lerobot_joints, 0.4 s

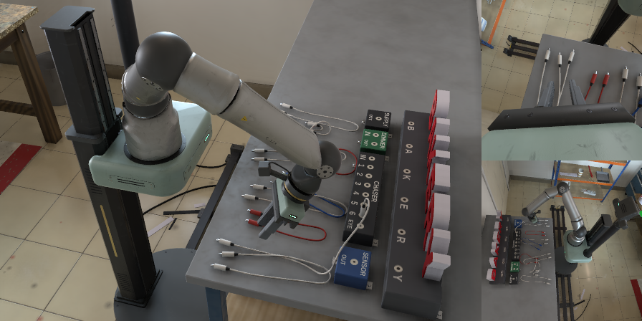R joints 57 47 50 109 -48 79 1, 391 -200 909, -49 -16 -85, -31 95 0, 30. Torso joints 532. Base. Camera 589 -947 1764, -24 72 -65, 96 28 -4
{"j1.pos": 57.2, "j2.pos": 47.2, "j3.pos": 50.0, "j4.pos": 109.4, "j5.pos": -48.3, "j6.pos": 79.2, "j7.pos": 1.0, "grip.pos": 27, "t1.pos": 531.7, "forward.pos": 0.0, "left.pos": 0.0, "turn_left.pos": 0.0}

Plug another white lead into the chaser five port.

{"j1.pos": 53.5, "j2.pos": 52.7, "j3.pos": 42.9, "j4.pos": 107.0, "j5.pos": -49.0, "j6.pos": 86.4, "j7.pos": 3.9, "grip.pos": 27, "t1.pos": 530.9, "forward.pos": 0.0, "left.pos": 0.3, "turn_left.pos": 0.0}
